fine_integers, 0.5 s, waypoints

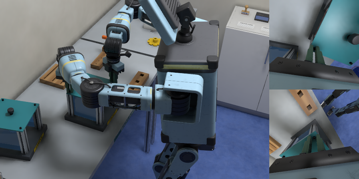R 343 -97 188, 0 0 -100, -82 57 0, 17. L 532 26 186, 0 0 -100, -100 0 0, 9. Base. Camera -10 1374 1325, 13 -77 -62, -98 -19 3
34269,-9670,18767,14544,-27845,38,1679,53184,2570,18604,-22171,22237,26,851,0,0,0

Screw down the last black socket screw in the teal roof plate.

34299,-9701,18723,-2142,-31325,26,0,53175,2557,18606,-7272,30554,8,0,1,-18,2
